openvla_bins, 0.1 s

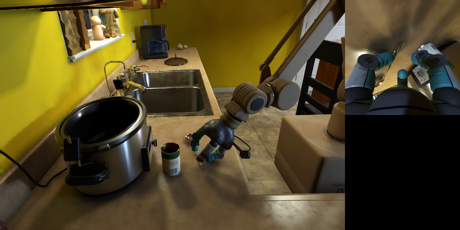R 94 119 689, -56 77 30, -81 -43 -40, 38, tips 0 -29 119, 26 15 119, -26 15 119. Camera 446, -5 -90 -43

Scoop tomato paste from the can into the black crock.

130 127 128 128 128 128 73 128 128 128 128 128 128 128 128 128
